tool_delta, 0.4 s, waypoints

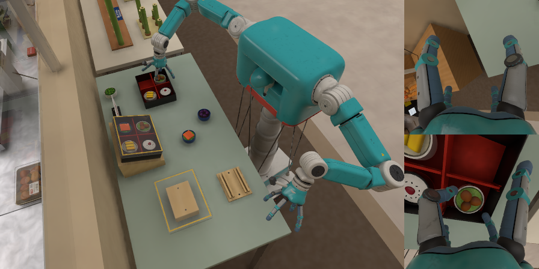R -276 1042 1172, -19 98 -2, 16 5 99, 66, tips 0 -40 123, 89 0 115, 0 39 123, -85 0 117. L 246 953 341, -39 81 -44, -58 16 80, 126, tips 0 73 123, 73 0 123, 0 -73 123, -73 0 123. Base. Camera 1107, -3 81 58, 100 3 0

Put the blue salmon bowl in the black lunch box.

R560486454504535458499t500500500i506500495m500501500r488500491
